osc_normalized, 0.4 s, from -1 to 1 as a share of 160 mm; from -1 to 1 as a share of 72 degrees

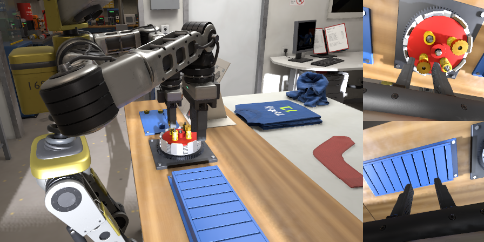R 261 -384 202, 1 0 -100, 19 98 1, 40. L 314 -85 105, 0 0 -100, -20 -98 0, 34. Base. Camera -13 -915 468, 37 85 -37, 91 -41 -2

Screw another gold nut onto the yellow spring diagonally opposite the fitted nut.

[0.000, 0.000, 0.000, 0.000, 0.000, 0.000, 0.27, 0.000, 0.000, 0.000, 0.005, -0.004, 0.345, 1.00, 0.000, 0.000, 0.000]
